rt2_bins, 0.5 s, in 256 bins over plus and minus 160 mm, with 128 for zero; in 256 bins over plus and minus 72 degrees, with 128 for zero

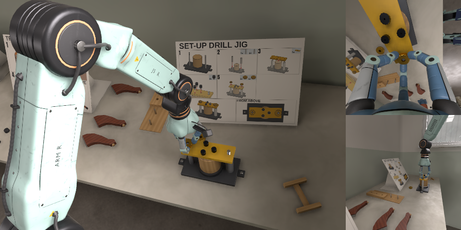R 387 -129 129, 1 0 -100, -63 77 -1, 23, tips 0 -20 147, 17 9 147, -16 10 147. Base. Camera -102 -388 904, 57 33 -75, 32 -93 -17

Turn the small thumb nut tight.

0 128 128 127 129 127 30 242 128 130 126 125 127 126 131 127 126 128 128 128
